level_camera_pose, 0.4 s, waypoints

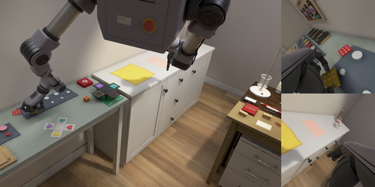R 270 677 1397, 0 100 0, 36 0 93, 96, tips 15 -12 123, 26 105 124, 5 106 125, -16 106 122, -40 102 103. L -516 837 989, -1 100 -1, 81 1 58, 22, tips 15 -20 108, 23 -71 110, 5 -44 65, -12 -42 58, -28 -39 52. Base. Camera 872, 5 55 83, 100 -10 0
R568669599500600500536500593096t500500500i500500500m500500500r500500500l500500500 L371709497499600499581501558022t500500500i500500500m500500500r500500500l500500500 B500500500

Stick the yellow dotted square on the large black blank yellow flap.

L390705509500600500600500498007t501495500i500505498r500501500
